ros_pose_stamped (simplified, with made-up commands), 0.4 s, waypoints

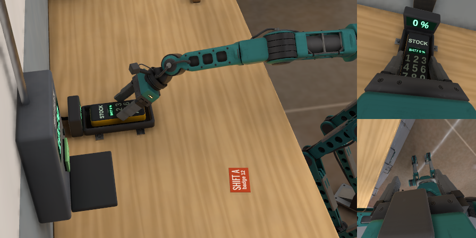R 343 48 272, 0 0 -100, 0 -100 0, 94. L 577 719 51, 54 54 -64, 71 -71 0, 67. Camera -307 1656 1238, 42 -58 -70, -82 -58 -1
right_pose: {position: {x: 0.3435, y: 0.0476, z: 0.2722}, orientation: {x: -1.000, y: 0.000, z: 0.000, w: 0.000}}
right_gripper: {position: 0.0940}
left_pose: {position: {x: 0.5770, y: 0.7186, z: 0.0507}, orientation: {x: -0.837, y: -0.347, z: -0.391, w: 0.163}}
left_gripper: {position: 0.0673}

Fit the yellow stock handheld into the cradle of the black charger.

right_pose: {position: {x: 0.3432, y: 0.0473, z: 0.2724}, orientation: {x: -1.000, y: 0.000, z: 0.000, w: 0.000}}
left_pose: {position: {x: 0.5763, y: 0.7179, z: 0.0476}, orientation: {x: -0.836, y: -0.347, z: -0.392, w: 0.163}}
left_gripper: {position: 0.0540}
